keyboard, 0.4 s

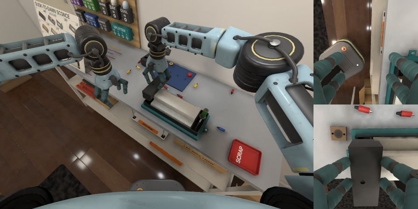R -1 429 423, -2 100 -5, 82 -1 -57, 41, tips 19 -28 131, 19 29 131, -19 29 131, -19 -29 131. L -169 407 324, 1 100 0, 58 -1 82, 66, tips 19 41 131, 19 -41 131, -19 -41 131, -19 41 131. Base. Head 0 55. Camera 1359, 0 82 57, 100 0 0

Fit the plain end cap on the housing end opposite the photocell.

R> f9 x15
